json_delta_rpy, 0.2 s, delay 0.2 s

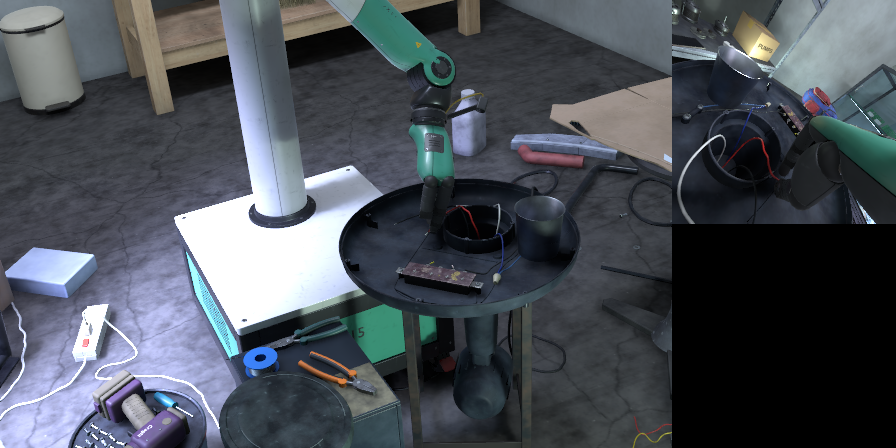R 354 141 472, -2 -16 -99, 90 -44 5, 0, tips 21 44 153, 24 73 155, 9 55 93. Camera 1606 -486 1303, -81 29 -51, 39 91 -11

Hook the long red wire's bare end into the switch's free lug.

{"arm": {"position": {"x": 0.0, "y": 0.1, "z": -2.2}}}
